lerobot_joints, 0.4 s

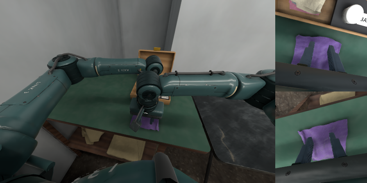R joints 95 10 -89 112 86 -92 102, 345 35 60, 16 0 -99, 0 100 0, 37. L joints 94 20 -91 96 -94 89 76, 471 34 59, 14 1 -99, 1 -100 -1, 31. Torso joints 266. Base. Head 13 39. Camera 113 19 405, 76 17 -63, 22 -98 0
{"right_j1.pos": 94.5, "right_j2.pos": 9.8, "right_j3.pos": -89.4, "right_j4.pos": 112.4, "right_j5.pos": 85.7, "right_j6.pos": -91.6, "right_j7.pos": 102.3, "right_grip.pos": 34, "left_j1.pos": 94.2, "left_j2.pos": 20.2, "left_j3.pos": -90.9, "left_j4.pos": 95.5, "left_j5.pos": -93.9, "left_j6.pos": 88.6, "left_j7.pos": 75.7, "left_grip.pos": 28, "t1.pos": 266.3, "forward.pos": 0.0, "left.pos": 0.0, "turn_left.pos": 0.0, "pan.pos": 12.6, "tilt.pos": 39.0}

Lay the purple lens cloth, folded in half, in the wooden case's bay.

{"right_j1.pos": 94.1, "right_j2.pos": 9.8, "right_j3.pos": -89.8, "right_j4.pos": 112.3, "right_j5.pos": 85.1, "right_j6.pos": -91.3, "right_j7.pos": 102.2, "right_grip.pos": 28, "left_j1.pos": 93.8, "left_j2.pos": 20.2, "left_j3.pos": -91.2, "left_j4.pos": 95.6, "left_j5.pos": -94.3, "left_j6.pos": 88.3, "left_j7.pos": 75.8, "left_grip.pos": 28, "t1.pos": 266.3, "forward.pos": -0.1, "left.pos": 0.0, "turn_left.pos": 0.0, "pan.pos": 12.7, "tilt.pos": 39.0}
